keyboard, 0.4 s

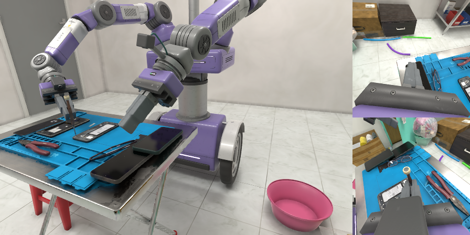R -321 193 579, 54 55 -64, -77 0 -64, 7. L -99 151 373, -58 64 -50, -65 0 76, 0. Camera 272, -1 35 94, 100 4 0

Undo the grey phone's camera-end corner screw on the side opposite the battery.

R> r4 s1 e3 x7
